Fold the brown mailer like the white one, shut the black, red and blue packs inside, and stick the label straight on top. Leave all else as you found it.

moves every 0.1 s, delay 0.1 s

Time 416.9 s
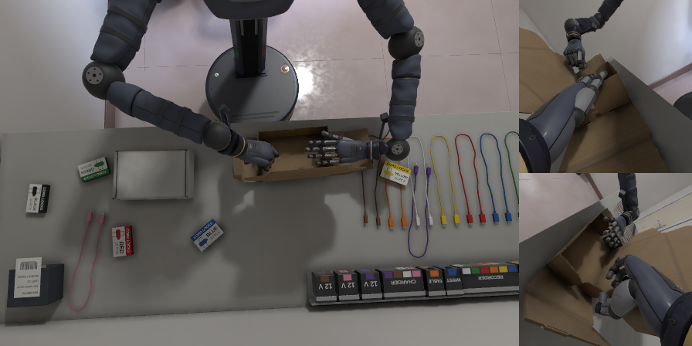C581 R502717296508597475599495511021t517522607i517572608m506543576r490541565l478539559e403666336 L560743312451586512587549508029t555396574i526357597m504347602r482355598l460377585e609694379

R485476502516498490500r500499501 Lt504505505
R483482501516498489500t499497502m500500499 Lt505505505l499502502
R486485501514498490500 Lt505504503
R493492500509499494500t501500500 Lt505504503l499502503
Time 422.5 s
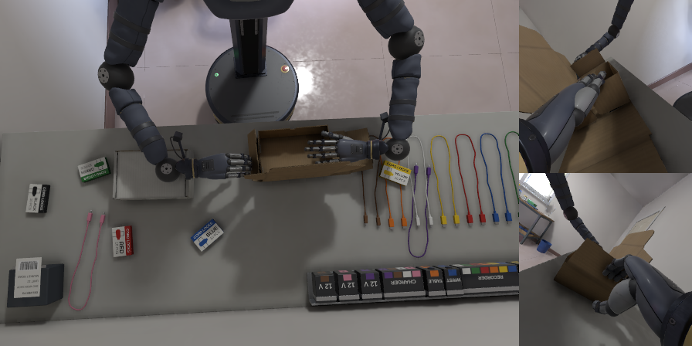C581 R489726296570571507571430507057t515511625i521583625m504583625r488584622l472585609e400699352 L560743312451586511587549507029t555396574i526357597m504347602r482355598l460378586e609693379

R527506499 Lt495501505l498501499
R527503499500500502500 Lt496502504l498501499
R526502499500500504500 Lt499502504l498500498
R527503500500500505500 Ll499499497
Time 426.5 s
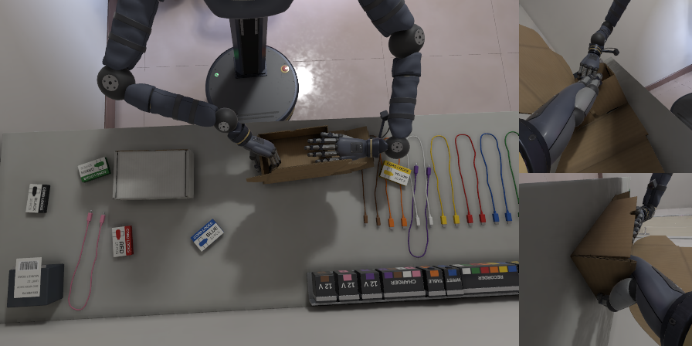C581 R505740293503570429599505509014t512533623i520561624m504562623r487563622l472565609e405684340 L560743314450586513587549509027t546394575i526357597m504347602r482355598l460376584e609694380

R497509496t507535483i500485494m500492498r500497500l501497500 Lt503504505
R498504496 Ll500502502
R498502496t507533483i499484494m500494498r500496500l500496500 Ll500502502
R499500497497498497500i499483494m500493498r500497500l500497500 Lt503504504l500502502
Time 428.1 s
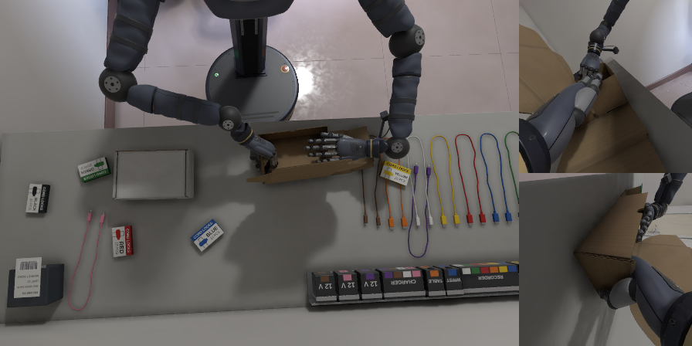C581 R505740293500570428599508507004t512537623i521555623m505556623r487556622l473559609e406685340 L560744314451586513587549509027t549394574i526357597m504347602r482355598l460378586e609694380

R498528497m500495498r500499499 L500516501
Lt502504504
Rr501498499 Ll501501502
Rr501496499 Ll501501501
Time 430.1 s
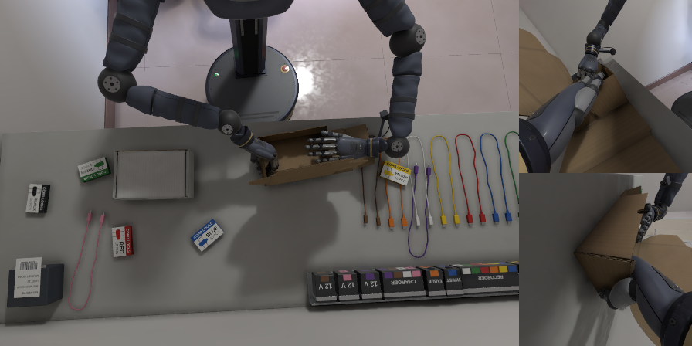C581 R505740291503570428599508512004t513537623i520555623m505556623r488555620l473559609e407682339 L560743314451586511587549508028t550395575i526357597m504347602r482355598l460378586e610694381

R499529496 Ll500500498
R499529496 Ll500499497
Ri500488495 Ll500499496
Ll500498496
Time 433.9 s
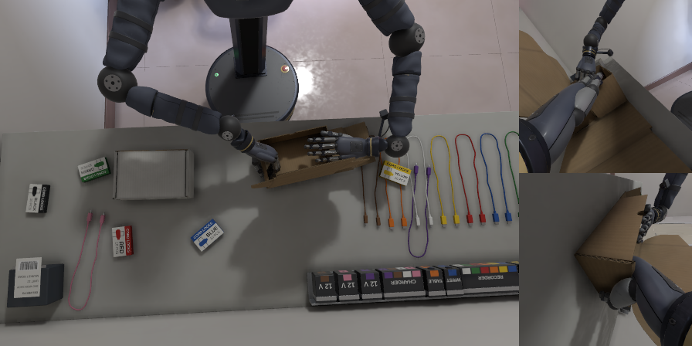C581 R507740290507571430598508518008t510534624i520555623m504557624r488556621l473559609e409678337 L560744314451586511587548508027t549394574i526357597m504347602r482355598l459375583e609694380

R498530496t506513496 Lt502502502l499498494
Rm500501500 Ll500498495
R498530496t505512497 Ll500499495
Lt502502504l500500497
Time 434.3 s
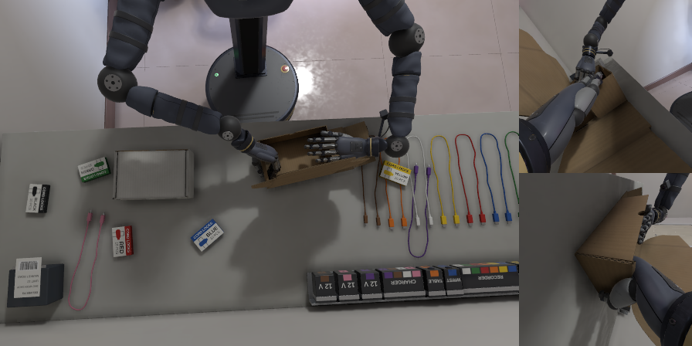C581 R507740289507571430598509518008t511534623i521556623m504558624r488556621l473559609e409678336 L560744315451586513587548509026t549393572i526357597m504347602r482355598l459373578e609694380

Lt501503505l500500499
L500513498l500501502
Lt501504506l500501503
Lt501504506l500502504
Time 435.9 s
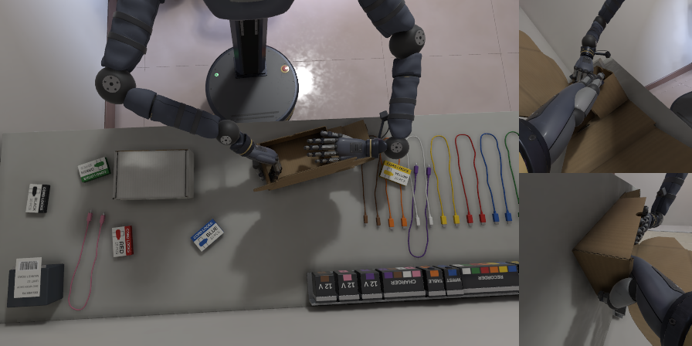C581 R508739287513568428597507524011t512532624i521557624m504558624r487556621l473559609e408676336 L560744314451586512587548508029t551396575i526357597m504347602r482355598l460377585e610694380

Rt499504499
Ri500498499 Lt499501502
R501502497i500497499 L501512501t499501502
R501502495500498500500t498504498 L502511501t498501502l499501501
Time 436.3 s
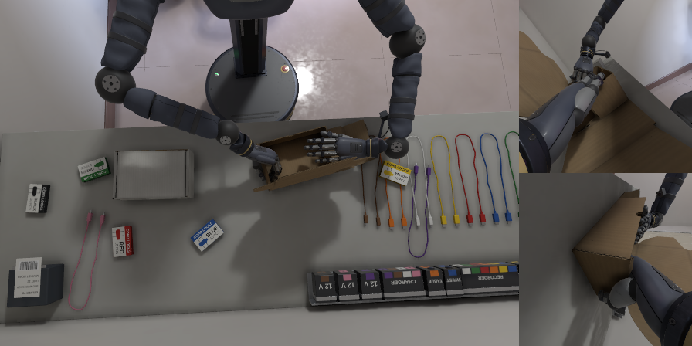C581 R508739287513568428597507524010t512533624i521557624m504558624r487556621l473559609e408676336 L560744314451586512587548508028t551395575i526357597m504347602r482355598l461377586e610694381

R502502494t498505498 L502509502t500501502
R502501494500498499500 L502508502
R501501496500498499500
hold
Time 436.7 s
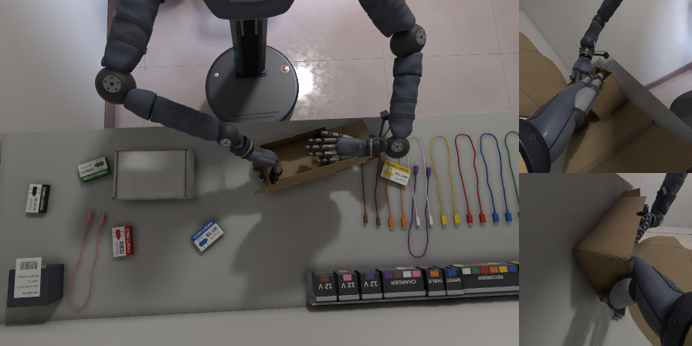C581 R509739285514568428596507526009t511533623i521556624m504558624r487556621l473559609e409673335 L561744314451587512587548508028t551395575i526357597m504347602r482355598l460377586e610693381

Ri500497499 Lt500501501
Rt499505499
Ri499497499
hold
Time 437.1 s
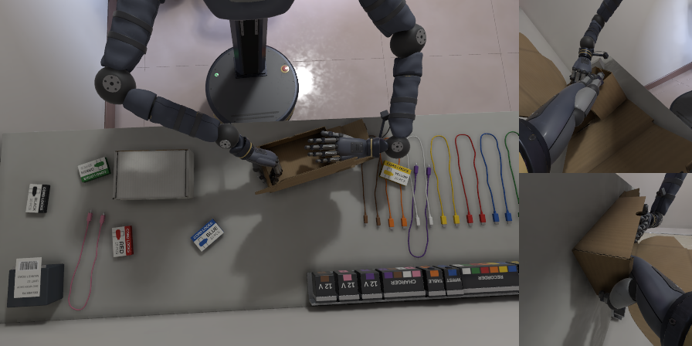C581 R509739285515568428596507526009t511534624i521556624m504558624r487556621l473559609e409673335 L561744314451587512587548508028t551395575i526357597m504347602r482355598l460377586e610693381

Lt500500501
L500507501l499501500
L500505501
L500504501t499500501
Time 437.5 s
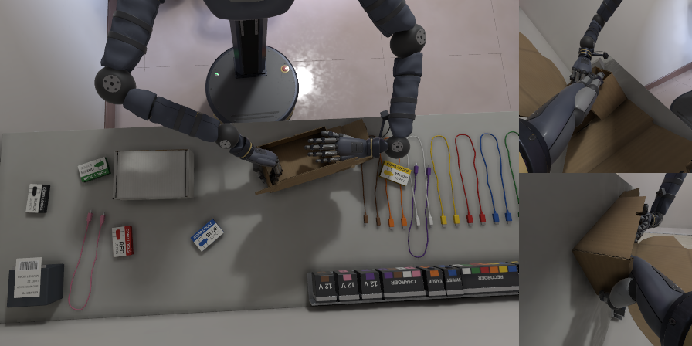C581 R509739285515568428596507526009t511534624i520556624m504558624r487556621l473559609e409673335 L561744314452587512587548508028t551395575i526357597m504347602r482355598l460378585e610693381

L500502501t500501501
Rt500505498i501498499 Ll500499500
Lt501501500
Lt499500500l501500501
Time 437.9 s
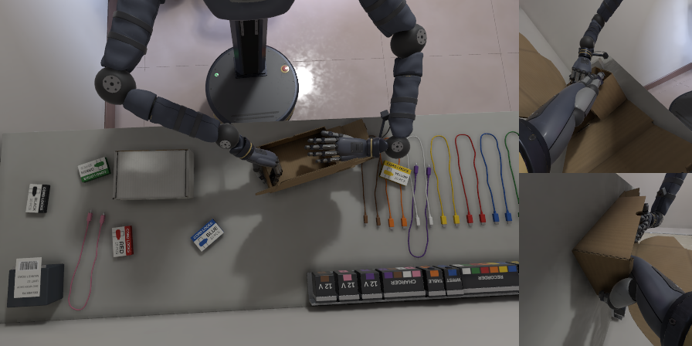C581 R509739284515568428596507526008t511534623i521556623m504558624r487556621l473559609e409673335 L561743314452587513588548508029t552395575i526357597m504347602r482355598l459376584e610693381

hold
Rt500505499 Lt497499500
L501502501
Ri499498500 L501501501l500501501
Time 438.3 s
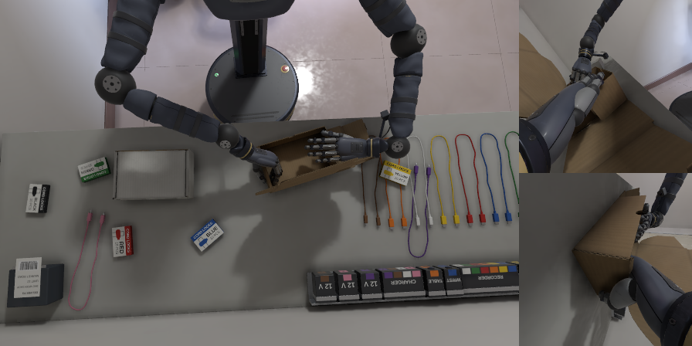C581 R509739284514568428596507526008t511534623i521556623m504558624r487556621l473559609e410673335 L561743314452587513588548508028t551395575i526357597m504347602r482355598l460377585e610693381

L500501501
L500501500t499499500
Ll500500499
hold
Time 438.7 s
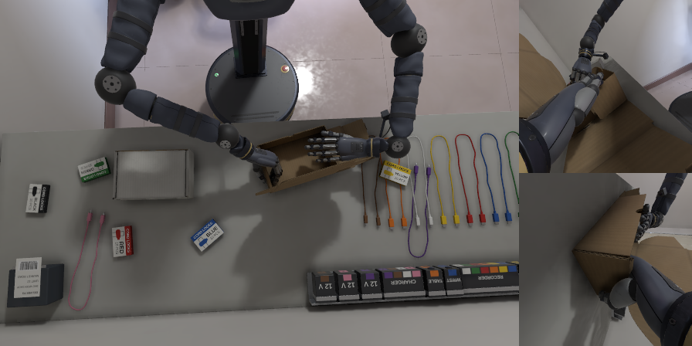C581 R509739285515568429596507526008t511534624i520555624m504558624r487556621l473559609e409673335 L561743314452587513588547509027t550394574i526357597m504347602r482355598l460378586e610693381

Rt501506499 Lt500501500
Lt501500500l500501501
Lt503501500
Lt504501501
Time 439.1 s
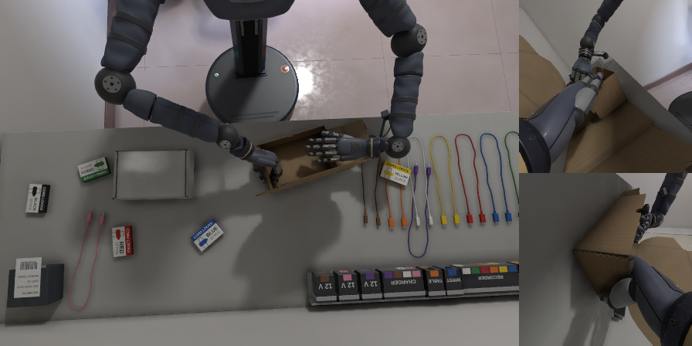C581 R509739285515568429596507526008t511534624i520555624m504558624r487556621l473559609e409673335 L561743314452587513588547509028t552395574i526357597m504347602r482355598l460378586e610693381

Lt504502501l501501501
Ri501499499 Lt503502501
R501501499499498500500t504502500i501504501m500498501r500496501l500496500 Lt499500501
R501502500500496500500t504501500 Lt502501501l500499500
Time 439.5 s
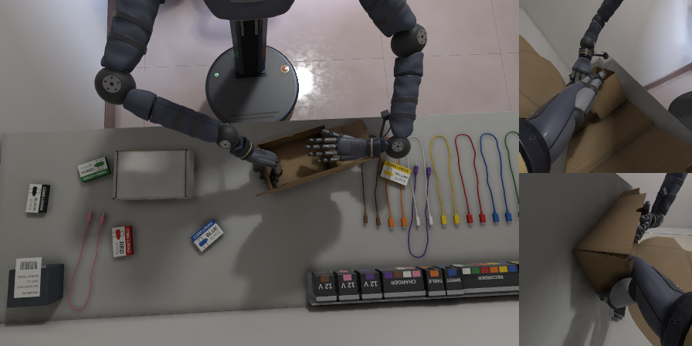C581 R509739285515568428596507526008t512534624i521556624m504558624r487556621l473559609e410673335 L561743314452587513588547509029t556396574i526357597m504347602r482355598l461379587e610693381

R500503500500496500500t503501500i500504501m500497501r500496500l500495500 Lt501501501
R500504499m500496501r500501499
R499505499t502502500m500496501l500498500 Ll499499498
R499505499500499499500t502508498i500499500m500500499r500500499l500502500 Lt499500500
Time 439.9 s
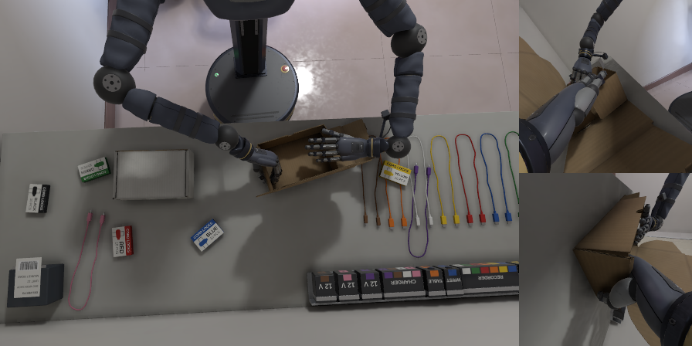C581 R509739285517568429595508530012t513531625i521560625m504555626r487554622l472554609e410670334 L561743314452587513588547509030t557397574i526357597m504347602r482355598l461378586e610693381

R499507499t504524492i499491497m500496497r501498499
R499511499t506537483i499484494m501493495r501497499 Ll500499500
R499515499t507541479i499483492m501490495r501496499 Lt499500501l500499499
R499519500l500499500 Lt499500501l500500501
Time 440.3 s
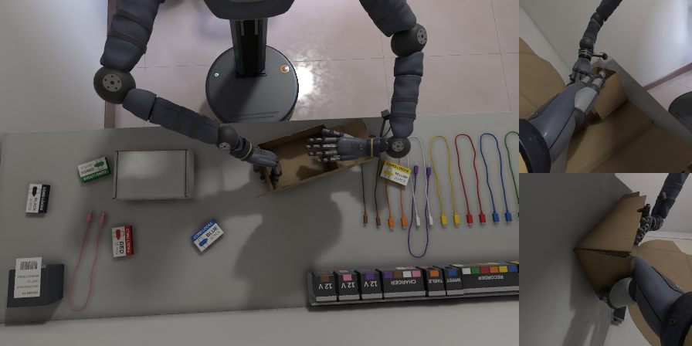C581 R509739285516569429595507529004t513534624i521553623m504553624r488553621l472556609e411671334 L561743315452587513588547509030t557397574i526357597m504347602r482355598l460376584e610693381

R499523500i499487494 Ll500502502
R499527499 Lt498500501l501503503
R499529499t508539480m500492496 Ll500501501
R499528499 Lt499499500l500499498
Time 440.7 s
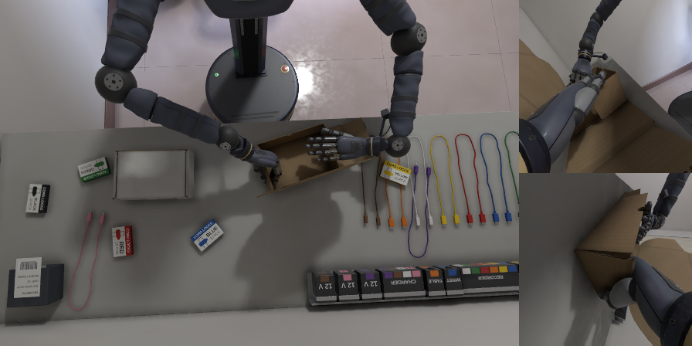C581 R509740285516569430596508529004t511535624i520553623m505553624r488553621l472555609e412671333 L561743315452587513588547508030t555396575i526357597m504347602r482355598l460379587e610693381

Lt499499500
hold
Lt499500500
Lt501501500l500500501
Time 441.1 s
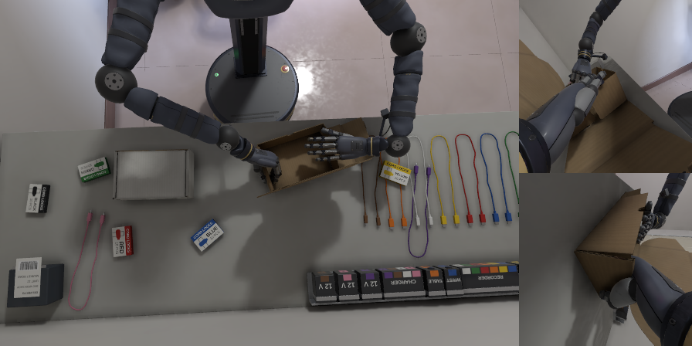C581 R509740285515570430596508529004t510535624i519553623m504553624r488553621l472555609e412670333 L561743315452587513588547509029t555396574i526357597m504347602r482355598l460377584e610693381

Lt500501500l500500501
hold
Lt499500501
Lt500500501
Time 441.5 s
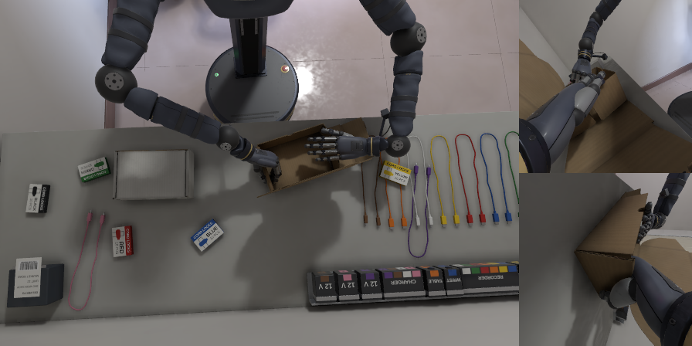C581 R509740285515570430596508529004t510535624i519553623m504553624r488553621l472555609e412670333 L561743315452587513588547509029t554396574i526357597m504347602r482355598l460377585e610693381

R499526499t507529488i500491496m500494497 L501500497e504495501
R499519499498497497500t502509498i500497499m500498499r500499500 L505488498500499499500t499499500
R499511498498496496500t500499500i500501500m500501500r500501500l500501500 L512478500499497497500t501500500
R499503498t501498500i500502500m500502500r500503500l500503500 L521479504498494495500
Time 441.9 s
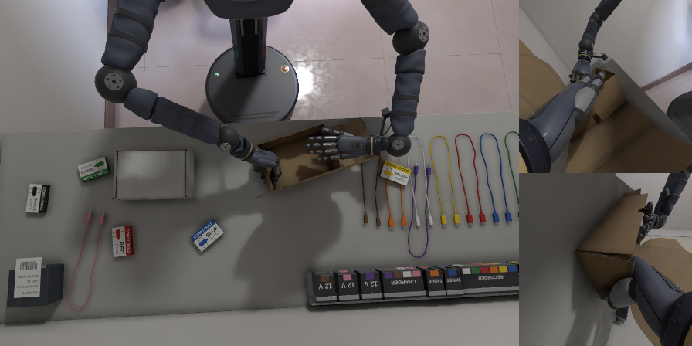C581 R509740285516571431595507529005t509533624i519553623m504553624r488553621l472555609e412669333 L562739315453587512588546509029t554396575i526357597m504347602r482355598l460377585e614690384

R498496497497497495500t501498499i500504500m500504500r500504500l500504500 L527487509497492494500t502500500
R498494497499498493500t501497499i500505500m500506500r500506500l500506500 L530490511496491493500t500500499
R497494498501499493500t502489500i501516502m500514501r500516500l500512500 L530490511496490493500t498499500
R497496499503499493500t503482500i501525502m500522501r500520501l501518501 L531491511496490492500t499500500
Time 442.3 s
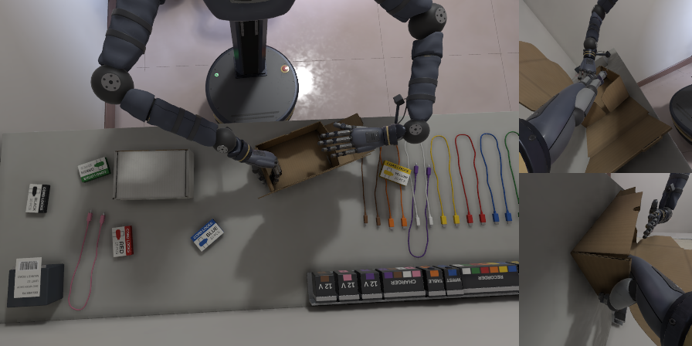C581 R509738284522570432595501532014t511529623i519558623m504558624r488558621l472560609e410667333 L574733319461592503591538518030t557397574i526357597m504347602r482355598l460377585e623682396

R499494500504499495500t503477501i501530502m500526501r500524501l499527500 L532491511496491492500t494498500
R501485504509499499500t502475501i501530501m500526501r500525501l499525498 L533493512497492493500t496499500e513477525
R500477508513499502500t502476500i501525499m500525501r500525501l499525493e535421490 L532494512498493493500t499499500
R497475505513500505500t501482499m500521500r500520499l501515494e546418496 L529497511499496494500t497499500
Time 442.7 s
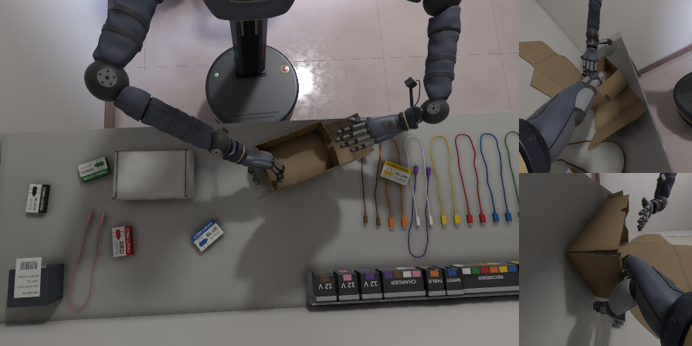C581 R509734286527575440594493533075t514502625i521595626m504589626r488588623l471590609e417648331 L588730323472596494591529529029t553396574i526357597m504347602r482355598l460377585e629673407

R496478504511500506500t501490498i500507499r500512499l501511495e544435503 L525499509500498496500t499499500
R497479503511500506500r500508499e531454507 L523500507501499496500t501500500
R500481503511500506500e519472506 L522501507501499496500t503501500
R502483504511500507500e514482505 L522501508501500496500
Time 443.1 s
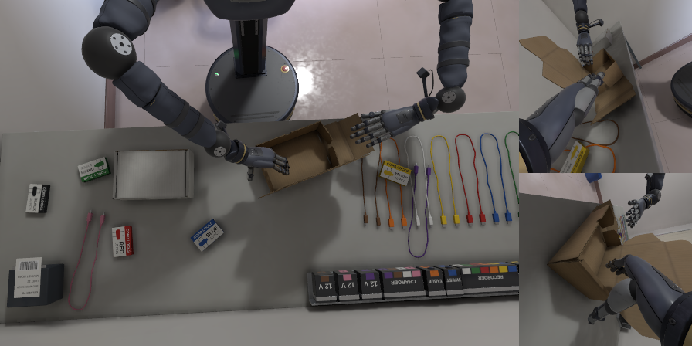C581 R508724289520587455594495533096t515488623i521604625m504606626r488607622l472603603e430627333 L600729327479598493592522532029t554396574i526357597m504347602r482355598l460377585e630670411

R508485506512500506500e515488503 L524501509502500496500t501500500
R523491511513499503500e519499499 L529501510502500495500
R537497515514498500500e522511495 L533502511502500494500t501500500
R545504519514498498500e522521493 L533504511502500494500
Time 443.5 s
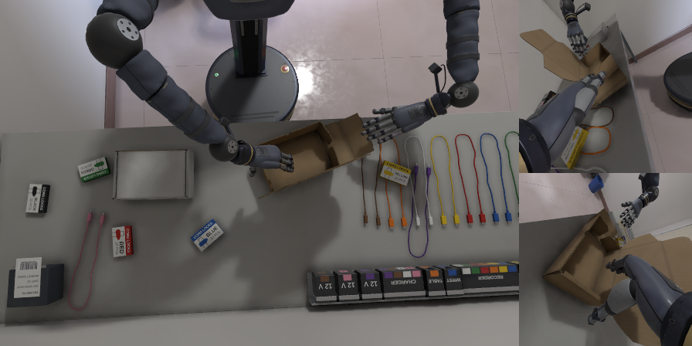C581 R514720293516594470594495533096t515488623i521604625m504606626r488607622l472603603e437626333 L611730331485599495593516532029t556396574i526357597m504347602r482355598l460377585e631667413

R547506519513499496500e518530491 L531508510502500493500t499500500
R547507519513499495500e518534492 L525517508502500493500t501500500
R546507518512499495500e520537493 L517526506503500493500t499500500
R546508518512499495500e521540495 L507533503503500494500t501500500
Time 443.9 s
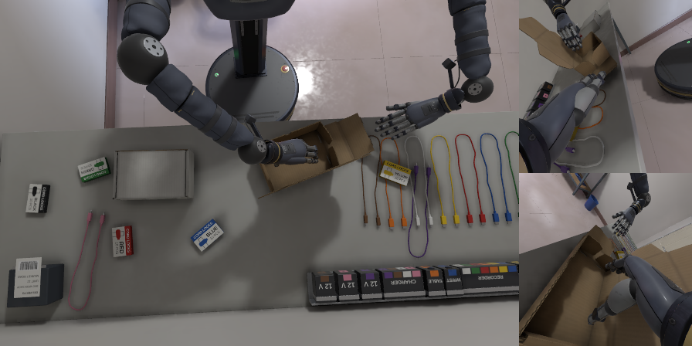C581 R534722301521597489593484534096t515488623i521604625m504606626r488607622l472603603e446639329 L623735335494600498594506533029t556396574i526357597m504347602r482355598l460377585e631668413

R547507518512499494500e524540498 L501531500502500495500t499500500
R547507519512498494500e528543501 L498519499
R541506517511498495500e527539505
R523504510e515524504
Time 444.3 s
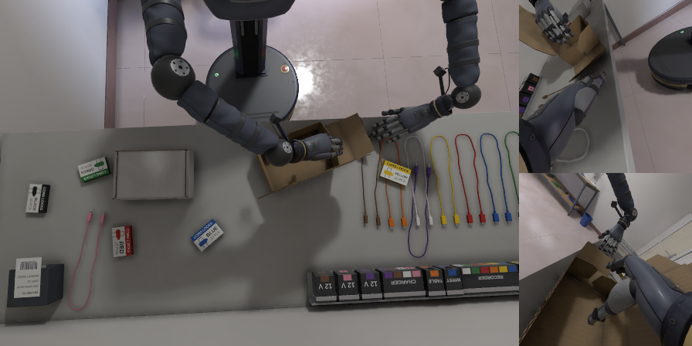C581 R554725310528596507590471532096t515488623i521604625m504606626r488607622l472603603e458656330 L624745335500600500595500533029t555396574i526357597m504347602r482355598l460377585e630671411

R507501503502500499500 L500499501t501500500
R499499500
hold
hold
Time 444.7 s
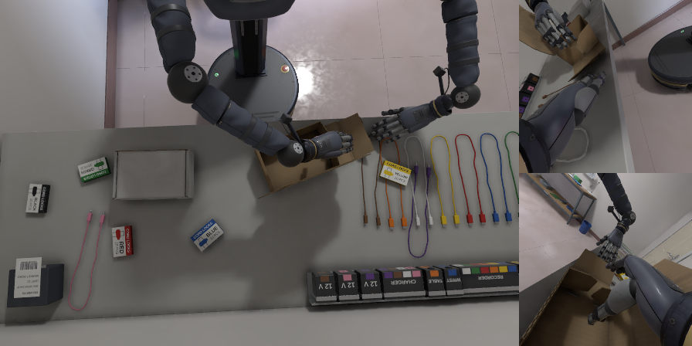C581 R558726312529595510590469531096t515488623i521604625m504606626r488607622l472603603e459658330 L624745335500600500595500533029t556396574i526357597m504347602r482355598l460377585e630671411

hold
R499500501 L500499500
R498499501
R499499501
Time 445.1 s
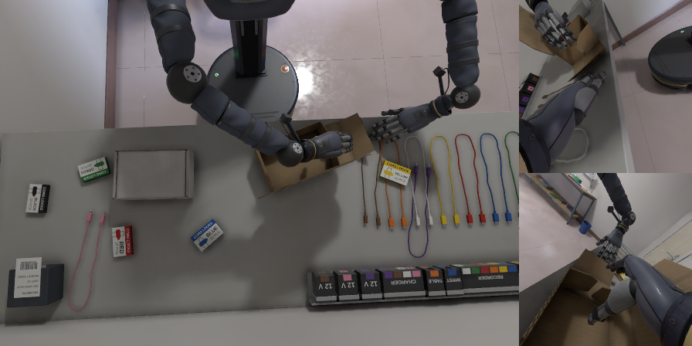C581 R558726312529595510590469531096t515488623i521604625m504606626r488607622l472603603e458658330 L624745335500600500595500533029t556396574i526357597m504347602r482355598l460377585e630671411

hold
hold
hold
R490513502500498500500e491512499 L492500501
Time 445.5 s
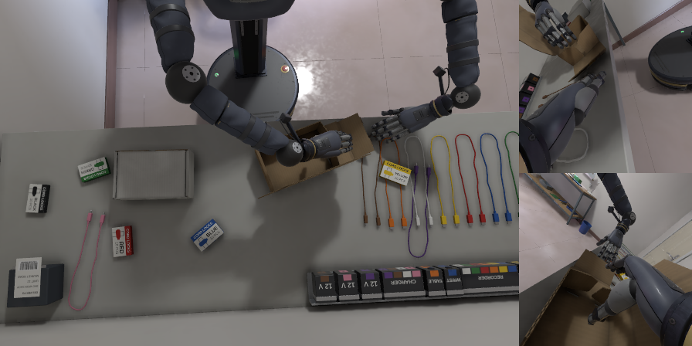C581 R558726312529595510590469531096t515488623i521604625m504606626r488607622l472603603e458658330 L624745335500600500595500533029t556396574i526357597m504347602r482355598l460377585e630671411

R481526503500496500500e484526499 L484501502500499500500
R474527498500496500500e481526499 L480502503500498500500
R474520492e481518500 L480501503500498500500
R482517493 L481501503500498500500
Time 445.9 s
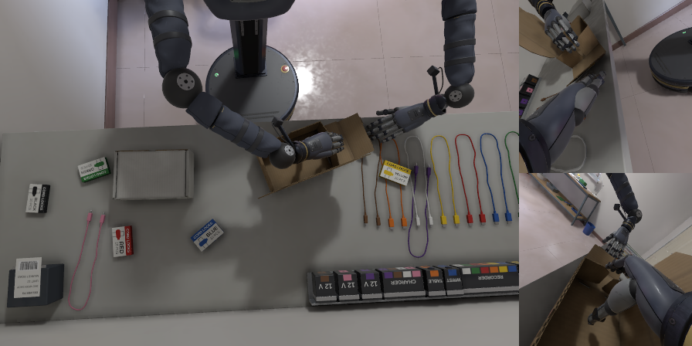C581 R548735311529595511588469535096t515488623i520605624m504606626r488607622l472603603e451667330 L617745336500600500594500535029t556396574i526357597m504347602r482355598l460377585e631669414

R491518498i501501500 L481501502500498500500
R497514499 L476502496
Ri501502499l498499501 L471501490
L467501485
